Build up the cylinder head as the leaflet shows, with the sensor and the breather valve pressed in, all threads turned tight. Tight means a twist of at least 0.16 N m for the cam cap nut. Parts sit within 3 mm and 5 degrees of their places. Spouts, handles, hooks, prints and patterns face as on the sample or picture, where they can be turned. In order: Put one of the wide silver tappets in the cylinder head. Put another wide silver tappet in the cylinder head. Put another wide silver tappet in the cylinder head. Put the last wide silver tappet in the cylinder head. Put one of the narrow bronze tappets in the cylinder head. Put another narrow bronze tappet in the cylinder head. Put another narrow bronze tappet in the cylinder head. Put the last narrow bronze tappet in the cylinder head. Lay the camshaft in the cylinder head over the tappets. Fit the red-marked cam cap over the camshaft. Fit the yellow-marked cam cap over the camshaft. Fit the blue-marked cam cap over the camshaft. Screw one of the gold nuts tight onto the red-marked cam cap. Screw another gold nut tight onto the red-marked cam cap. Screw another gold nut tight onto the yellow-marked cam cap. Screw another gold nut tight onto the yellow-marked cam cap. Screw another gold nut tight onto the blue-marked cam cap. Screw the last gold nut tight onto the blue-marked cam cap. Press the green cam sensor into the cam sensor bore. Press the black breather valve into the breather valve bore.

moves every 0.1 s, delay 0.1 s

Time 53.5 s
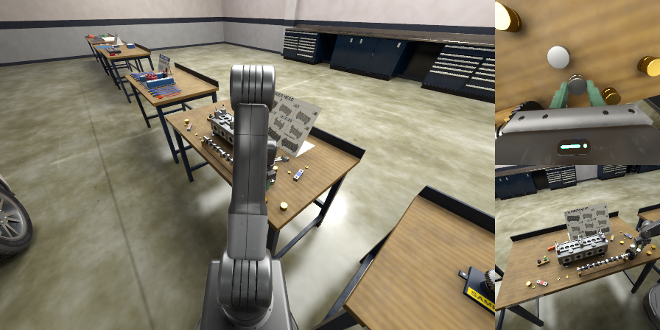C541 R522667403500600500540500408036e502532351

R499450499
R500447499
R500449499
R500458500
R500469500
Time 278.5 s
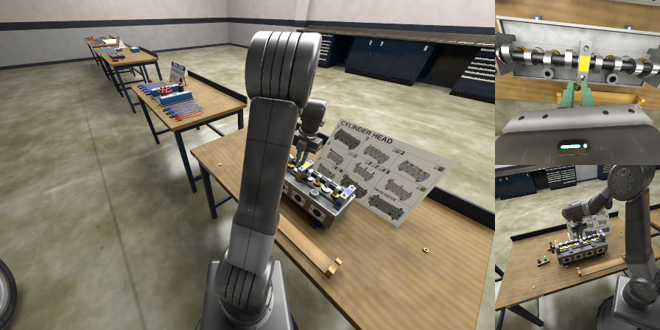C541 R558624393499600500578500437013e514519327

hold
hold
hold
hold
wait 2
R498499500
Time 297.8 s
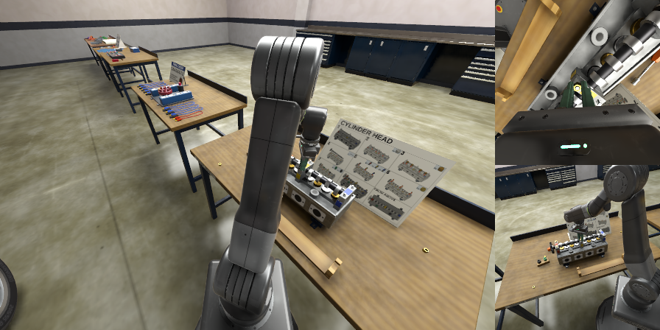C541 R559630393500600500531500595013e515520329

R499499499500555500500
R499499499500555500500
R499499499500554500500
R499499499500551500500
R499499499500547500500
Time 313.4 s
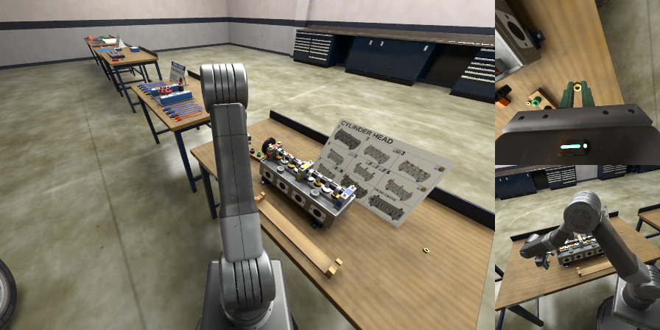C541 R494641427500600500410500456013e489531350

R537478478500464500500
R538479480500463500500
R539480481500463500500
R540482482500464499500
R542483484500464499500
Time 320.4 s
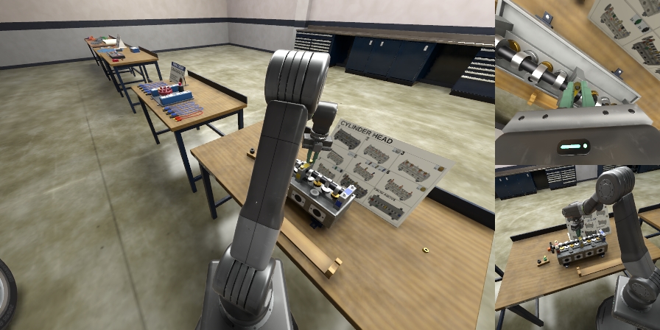C541 R571629402500600500597500475013e522526338

hold
R499499500501500500510
R499499500501500500508
R499499500500499500500
hold
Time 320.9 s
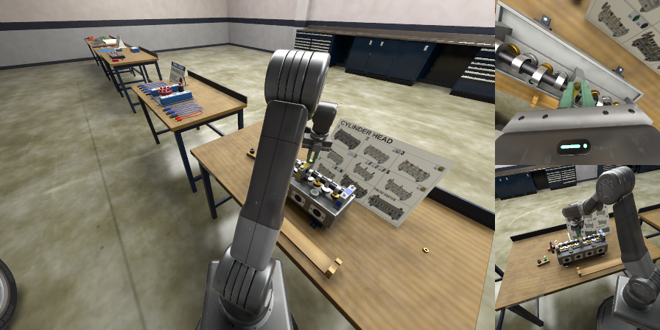C541 R571629402500600500597500474021e522525337

hold
hold
R499499498500499500500
R499499498500492500500
R499499499500484500500
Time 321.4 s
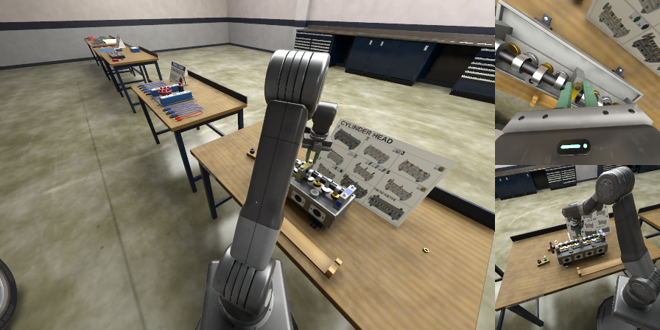C541 R571629402500600500598500479021e522526337

R499499499501477500500
R499499499501469500500
R499499498500458500500
R499499499500450500500
R499499499500447500500
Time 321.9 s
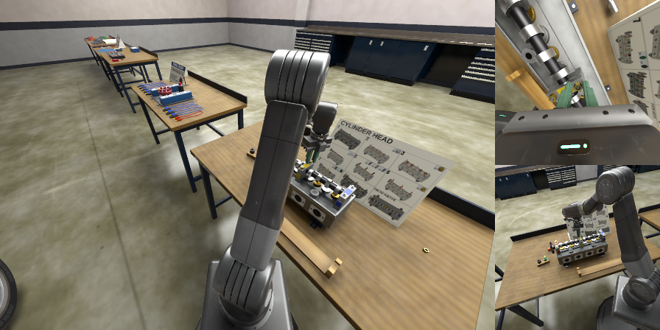C541 R571629402499600500589501546021e522526337

R500499499500446500500
R500499499500445500500
R499499499500445500500
R499499499501445500500
R499499498501445500500
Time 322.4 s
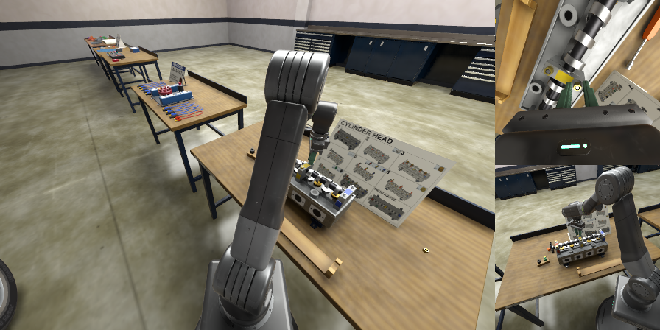C541 R571629402500600500505500600021e522526337

R499499498500446500500
R499499499500446499500
R499499499500445500500
R499499499500445500500
R500499499500446500500
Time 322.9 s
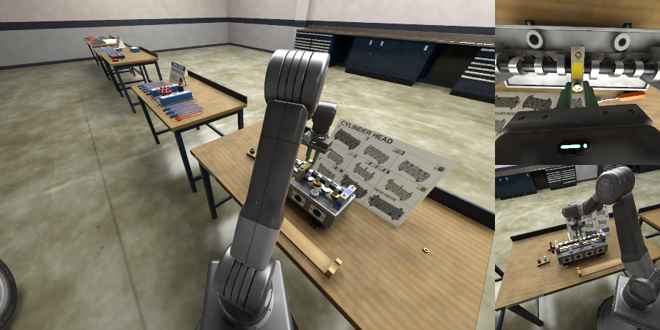C541 R571629402500600500416500554021e522525337

R499499499500446500500
R499499499500445500500
R499499499501445500500
R499499499501446500500
R499499499500446499500
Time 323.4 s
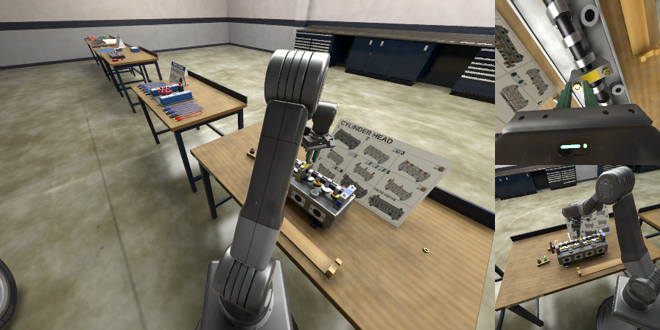C541 R571629402500600500411500455021e522525337

R499499499500445499500
R499499499500445500500
R499499498500446500500
R499499499500447500500
R499499499500454500500
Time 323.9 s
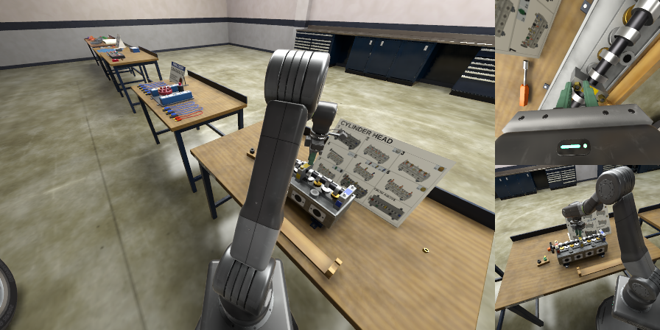C541 R571629402500600500493500400021e522525337

R499499499500465500500
R499499499501481500500
hold
hold
R500499498500500500479
hold
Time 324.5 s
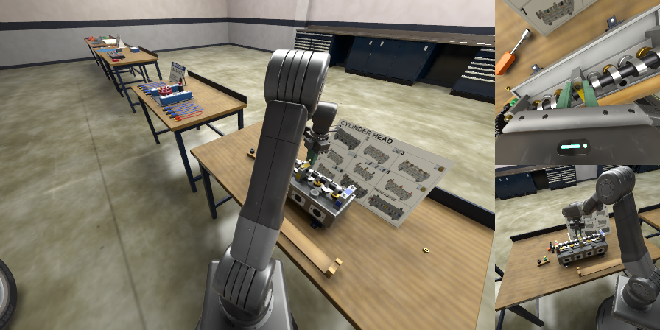C541 R571629402500600501526501403021e522525337

R499499499
hold
hold
hold
R499499499500503500500
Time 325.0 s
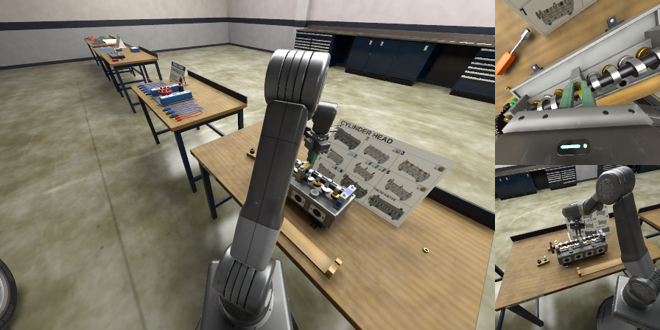C541 R571629402500600500526501404013e522525337

R499499499500518500500
R499499499500535500500
R499499499500546500500
R499499499500551500500
R499499499500554500500
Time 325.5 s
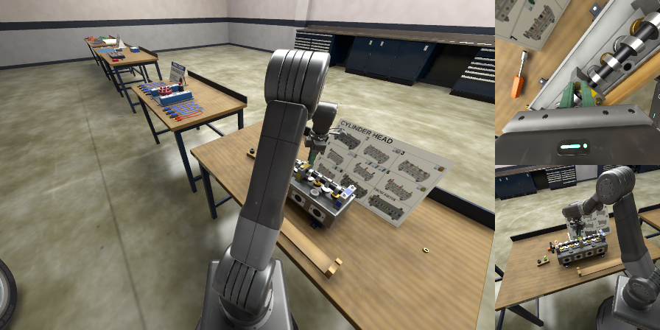C541 R571629402500600501470501404013e522525337

R499499499500555500500
R499499498500555500500
R499499498500554500500
R499499498500554500500
R499499498500555500500
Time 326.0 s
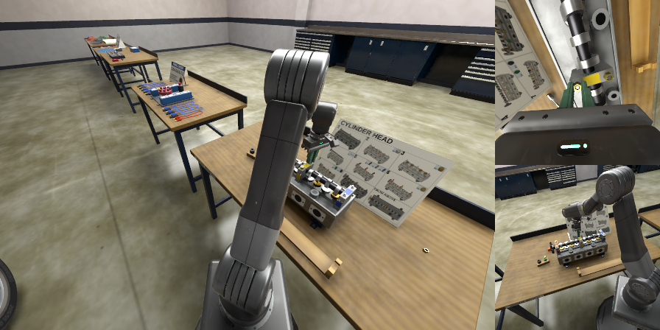C541 R571629402501600500403501477013e521525337

R499499498500555501500
R499499498500554501500
R499499498500554500500
R498499498500555500500
R498499498500555501500
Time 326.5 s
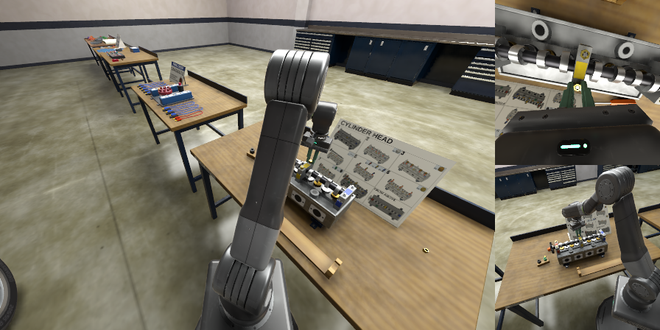C541 R571629402501600500431501573013e522525337

R498499498500555501500
R498499498500555500500
R498499499500554500500
R498499499500554501500
R498499499500555501500
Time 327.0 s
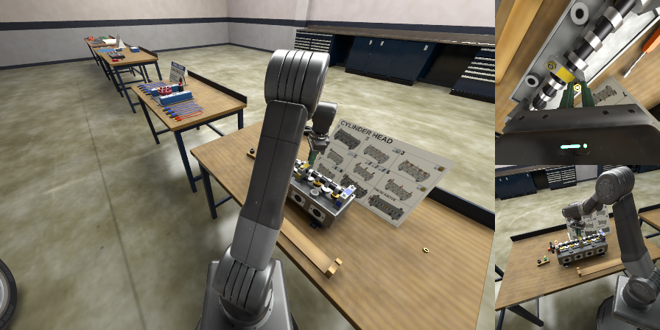C541 R571629402500600500528500596013e522526337

R498499499500555500500
R498499499500555500500
R498499499500555500500
R498499499500553500500
R498499499500549500500
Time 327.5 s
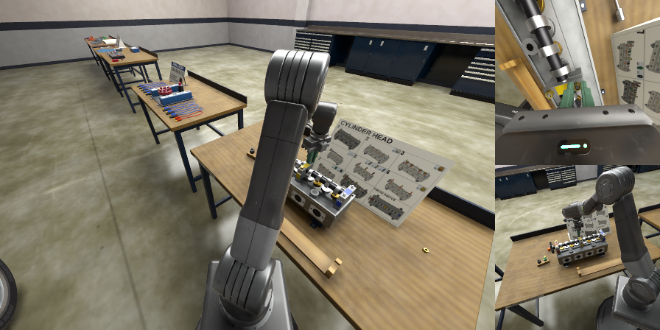C541 R571629402500600500597500523013e522525337

R499499499500542500500
R499499499500524500500
R499499499500508500500
hold
hold
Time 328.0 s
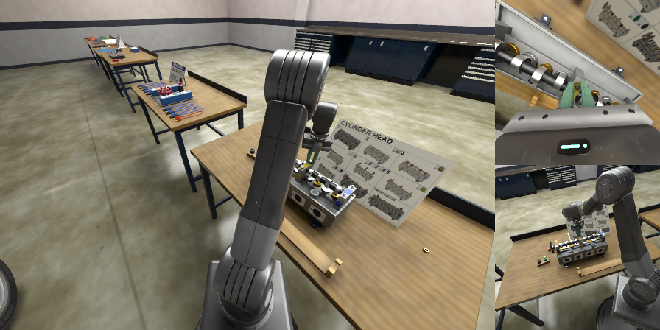C541 R571630402500600500597500474013e522526337

R499499499500500500510
R499499499500500500508
hold
hold
R499499499500498500500
R499499499500492500500
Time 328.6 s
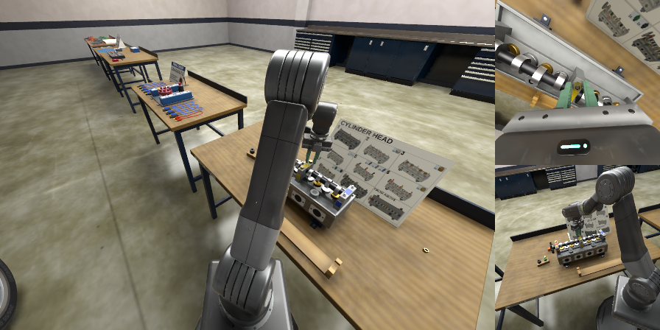C541 R571629402500600500597500474021e522526337

R499499499500485500500
R499499499501476500500
R499499499501469500500
R499499499500459500500
R499499499500450500500
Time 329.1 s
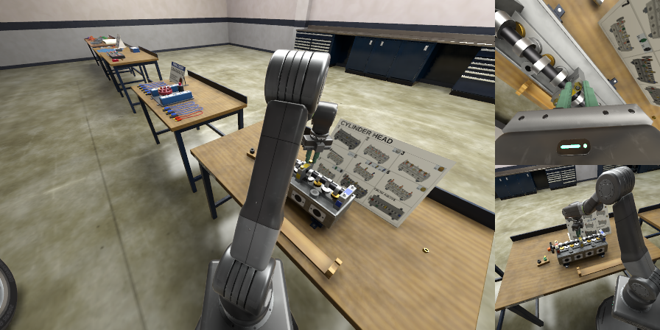C541 R571629402500600500598500517021e522526337

R499499499500446500500
R499499498500445500500
R499499499500445500500
R500499499500446500500
R500499499500446500500
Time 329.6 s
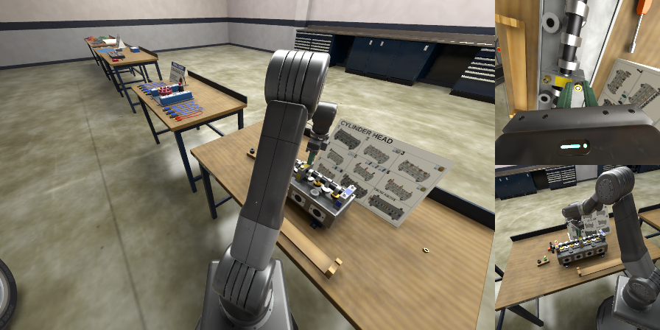C541 R571629402500600499536501593021e522526338

R499500499500445500500
R499500499501445500500
R499499499501446500500
R499498498500446500500
R499499498500445500500
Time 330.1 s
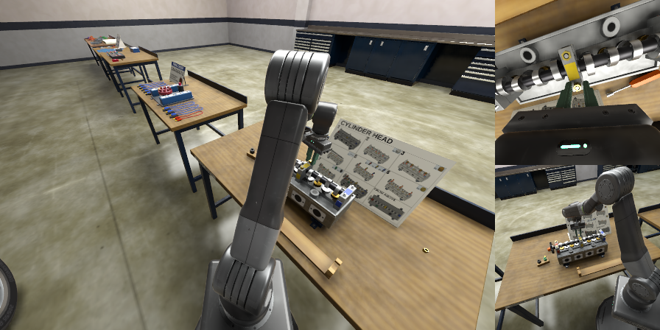C541 R571630402500600500437500578021e522526337

R499499499500445500500
R499499499500446499500
R499499499500446499500
R499499499500445500500
R499499499500445500500
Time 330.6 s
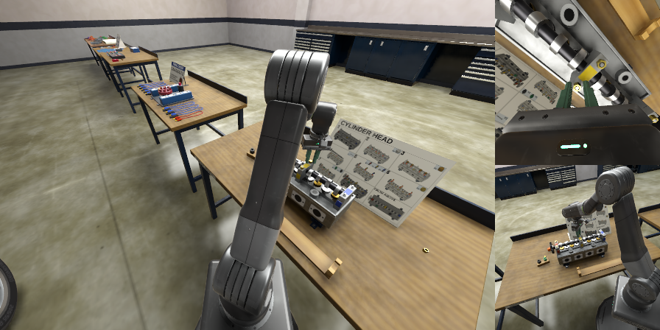C541 R571630402501600500401500485021e522525337

R499499499500445500500
R499499499500445500500
R499499499500446500500
R500499499501446500500
R499499499501447500500
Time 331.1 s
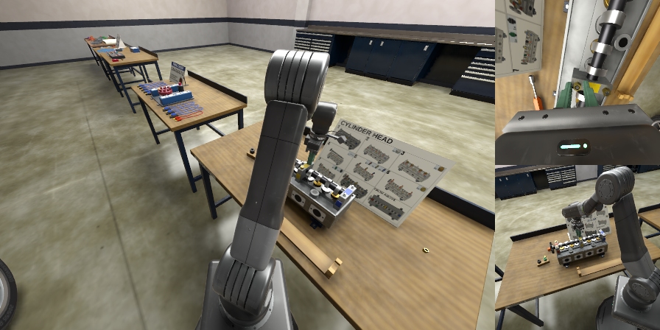C541 R571630402500600500464500407021e522525337

R499499498500455500500
R499499499500465500500
R500499499500481500500
R499499499500494500500
R499499499
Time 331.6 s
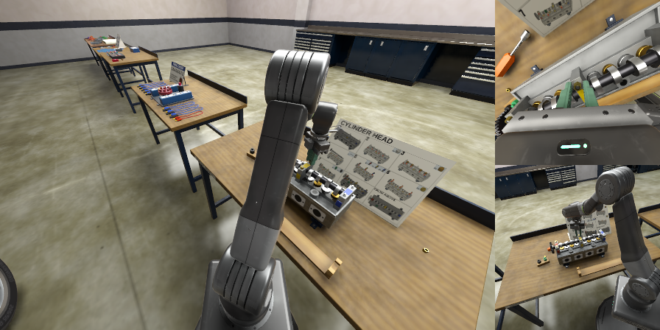C541 R571630402500600500526500403021e522526337

R499499499500500499479
hold
hold
hold
hold
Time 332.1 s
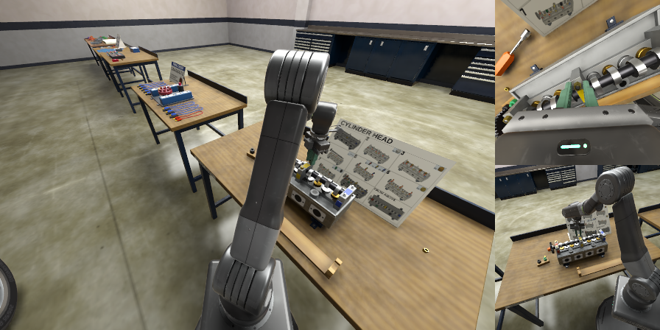C541 R571630402500600500526500403016e522525337

hold
R499499499501503500500
R499499499501518500500
R499499499500534500500
R499499499500546500500
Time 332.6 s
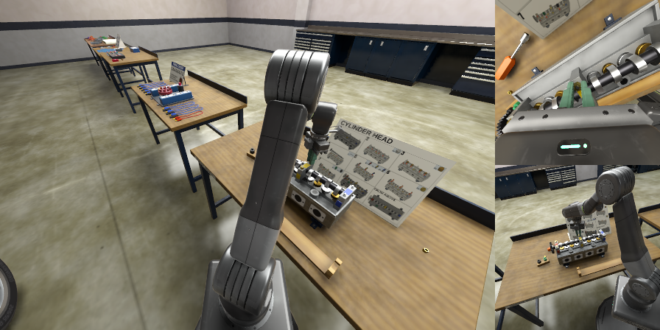C541 R571630402500600500507500400013e522525337

R499499499500552500500
R499499499500554500500
R499499499500554500500
R499499499500555500500
R499499499500555500500
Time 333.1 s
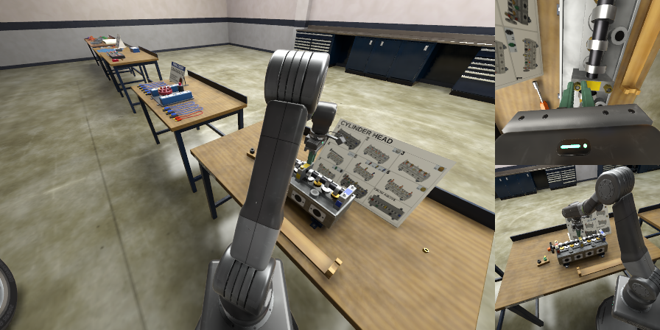C541 R571630402500600500420500440013e522526338

R499499498500554500500
R499499498500554500500
R499499498500555500500
R499499498500555500500
R499499498500555500500
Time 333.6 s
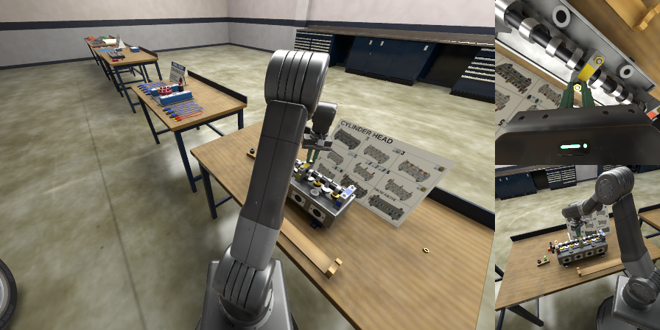C541 R571630402500600499408500539013e522526337

R498499498500555500500
R498499498500554500500
R498499499500554500500
R498499499500555500500
R498499499500555500500
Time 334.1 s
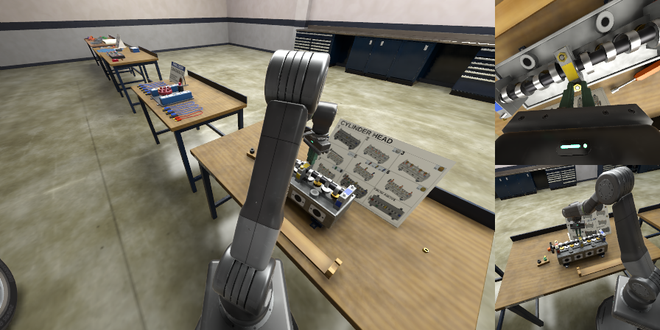C541 R571630402500600500487500599013e522526337

R498499499500555500500
R498499499500554500500
R498499499500554500500
R498499499500555500500
R498499499500555501500
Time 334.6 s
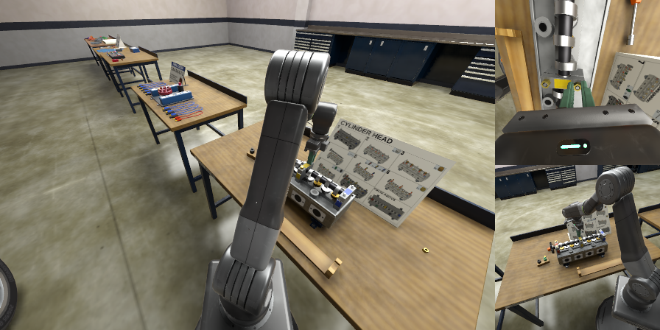C541 R571630402500600500579500561013e522526337

R498499499500554501500
R498499499500549500500
R499499499500541500500
R499499499500524500500
R499499499500508500500
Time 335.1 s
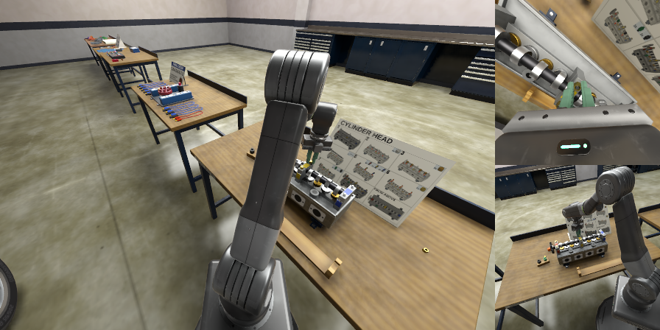C541 R571630402500600500597500477013e522526337

hold
hold
R499499499500500500510
R499499499500500500508
hold
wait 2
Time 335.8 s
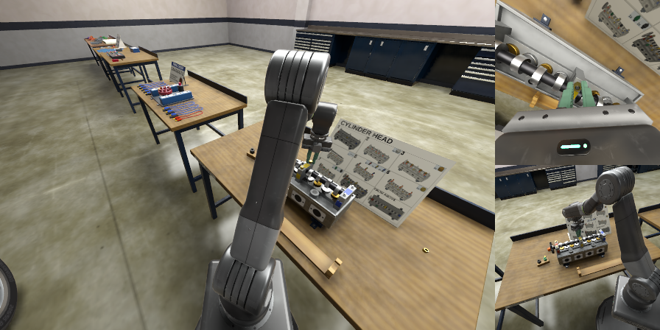C541 R571630402500600500597500474021e522526337

hold
R499499499500496500500
R499499499500488500500
R499499499500480500500
R499499499500473500500
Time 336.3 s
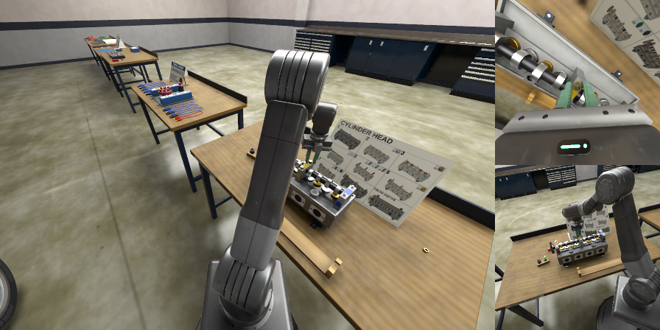C541 R571630402500600500600500491021e522526337

R499499499500464500500
R499499499500454500500
R499499499500448500500
R499499499500446500500
R499499498500445500500
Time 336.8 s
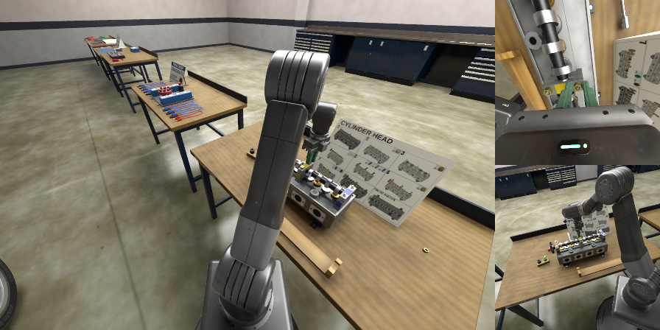C541 R571630402500600500571500571021e522526338

R499499498500445500500
R499499499500446500500
R499499499500446500500
R499499499500445500500
R500499499500445500500
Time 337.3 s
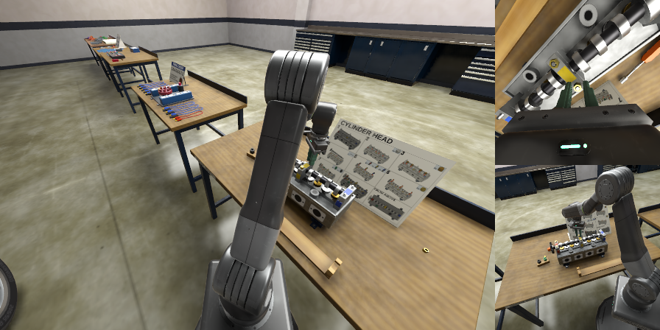C541 R571630402500600499474501597021e522526338

R500499499500445500500
R499499499500446500500
R499499499500446500500
R499499499500445500500
R499499499500445500500
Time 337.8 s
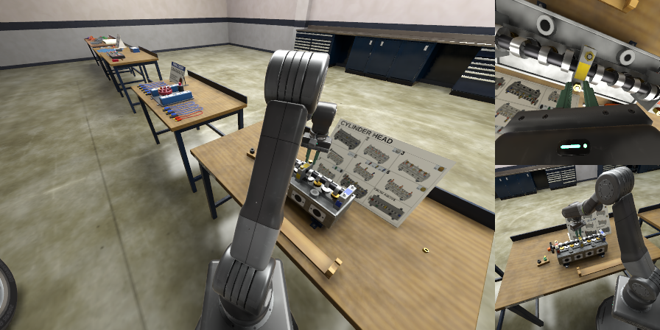C541 R571630402500600500403500526021e522526338

R499499499500445500500
R499499499500446500500
R499499499500446500500
R499499498500445500500
R499499498501445500500
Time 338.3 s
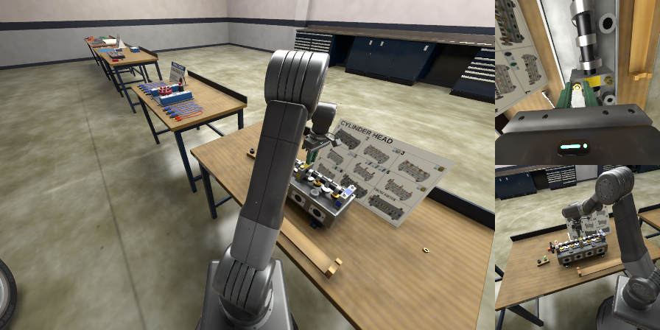C541 R571630402500600500429500429021e522526338

R499499499501446500500
R499499499500446500500
R499499499500450500500
R500499499500459500500
R500499499500473499500
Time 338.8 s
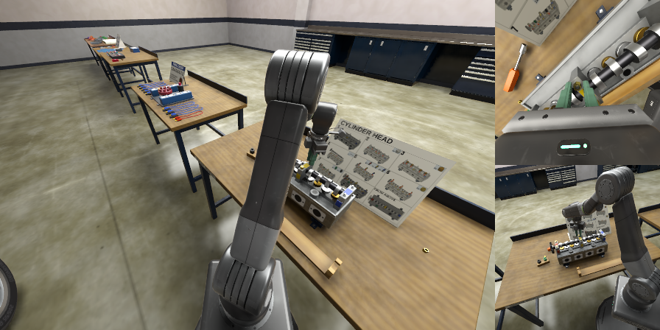C541 R571630402500600500516500401021e522526337

R499500499500488500500
hold
hold
R499499499501501499479
hold
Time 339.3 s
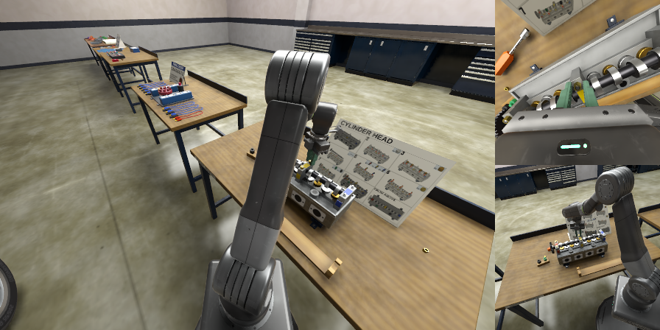C541 R571630402500600500526500403021e522526337

R499498499500500500500
hold
hold
hold
R499499499500510500500
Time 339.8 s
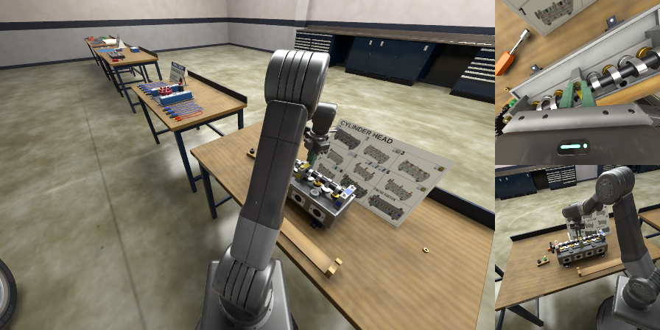C541 R571630402500600500526500403013e522526337

R499499499500527500500
R500499499500540500500
R500499499500549500500
R500499499500554500500
R499499499500555500500
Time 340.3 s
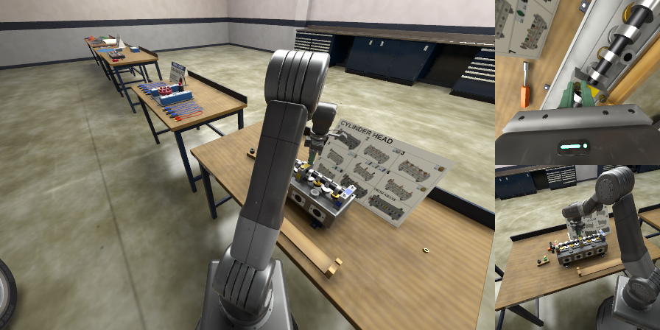C541 R571630402500600500452500412014e522526337

R499499499500556500500
R499500499500556500500
R499500498500556500500
R499500498500556500500
R499500498500555500500
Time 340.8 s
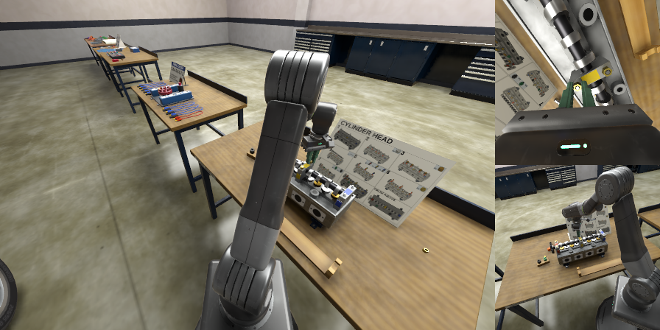C541 R571630402500600500400500498015e522526338

R499500499500555500500
R499499499500556500500
R499499499500556500500
R499499499500555500500
R499499499500555500500
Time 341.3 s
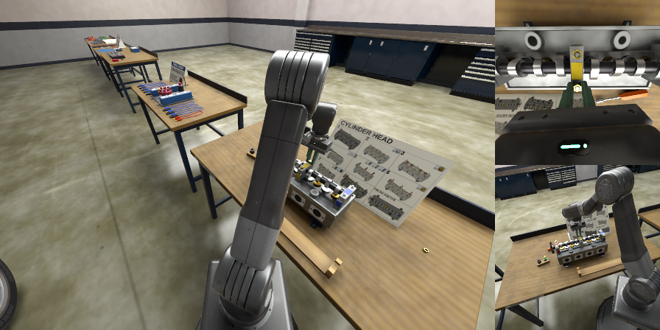C541 R571630402500600499448500585015e522526338

R499500499500555500500
R499500499500556500500
R499500499500556500500
R499499499500555500500
R500499499500555500500
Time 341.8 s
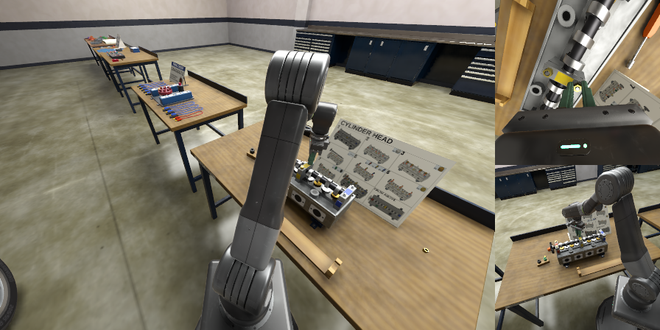C541 R571630402499600500547500588015e522526338

R500499498500555500500
R499499498500556500500
R499500499499556500500
R499500499499553500500
R499500499500547500500
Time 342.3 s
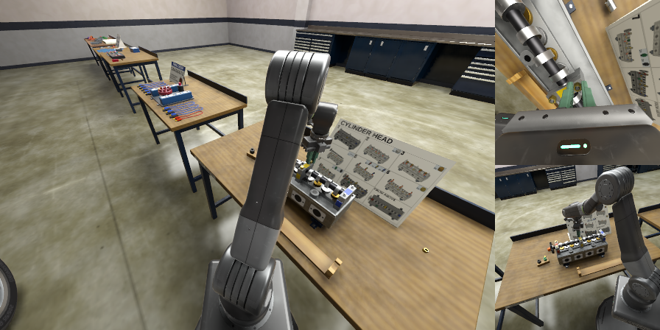C541 R571630402499600500600501504014e522526338

R499499498500534500500
R499499498500516500500
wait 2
R499499499500501500510
R499499499500501500508
hold
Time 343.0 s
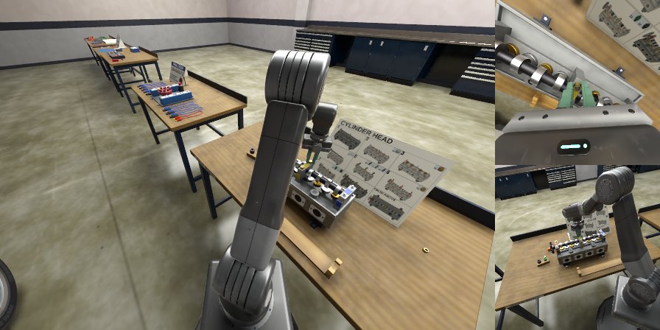C541 R571630402499600500597501474015e522526338

hold
hold
hold
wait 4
R502487497500498500500
R508477495500494500500
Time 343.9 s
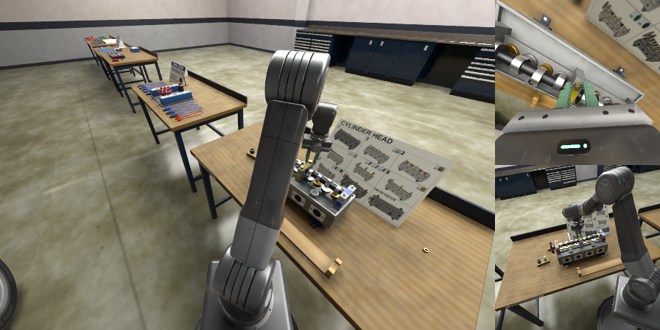C541 R571628402499600500597501475023e522525337

R524481487500488500500
R539493479500481500500
R547504476500476500500
R548510476501473499500
R547513477501470499500
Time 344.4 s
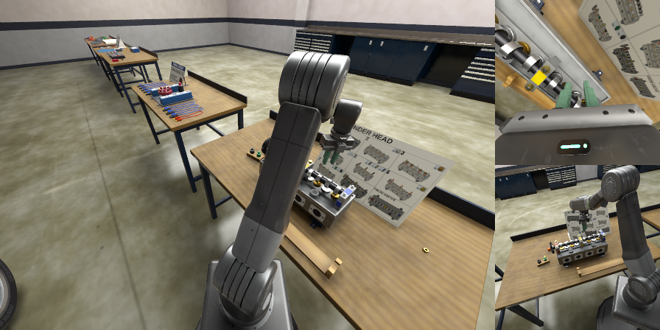C541 R592626392499600501599501512023e531527334

R545514476500467499510
R545515475500465499500
R544516474500464500500
R544516473500463500500
R543515471500462499500
